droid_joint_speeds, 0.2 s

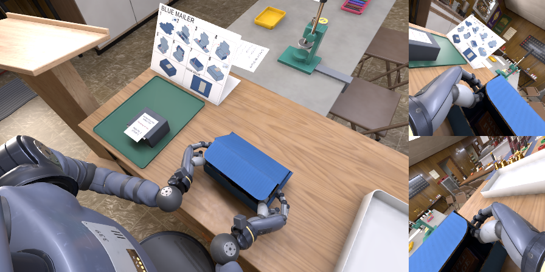R joints 4 29 -52 121 -50 -71 153, 488 -106 115, 83 47 -31, 49 -87 0, 7, tips 16 37 124, 25 59 126, 7 58 125, -10 43 56, -22 41 51. L joints 3 26 -56 122 -57 -85 156, 463 128 115, 91 -29 -30, -31 -95 0, 8, tips 17 -36 124, 24 -60 127, 7 -58 125, -10 -43 56, -22 -42 51. Torso joints 720. Base. Camera 213 -135 794, 34 41 -85, 73 -68 -4

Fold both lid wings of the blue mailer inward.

[-0.08, 0.16, 0.00, 0.29, 0.03, -0.12, -0.05, 0.61, -0.007, -0.110, 0.000, -0.007, 0.060, -0.006, -0.001, 0.071, 0.000, 0.001, -0.012, 0.031, 0.003, -0.010, 0.025, -0.10, 0.10, -0.01, 0.26, -0.04, -0.09, -0.08, 0.69, -0.005, 0.038, 0.000, -0.007, -0.056, -0.005, -0.004, -0.059, 0.000, 0.002, 0.002, 0.017, 0.003, 0.010, 0.025, -0.004, 0.000, 0.000, 0.00]
